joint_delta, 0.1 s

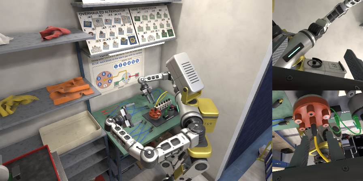R joints 47 87 -51 106 -58 104 66, 267 -355 171, -45 43 -78, -69 -73 0, 33. L joints 82 33 -76 77 -16 92 -130, 388 38 344, -69 -71 -13, 41 -53 74, 110. Torso joints 410. Base. Camera 342 911 1043, 4 -86 -52, -100 -5 -1

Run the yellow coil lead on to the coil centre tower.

R479570490491446451397500 B500500500
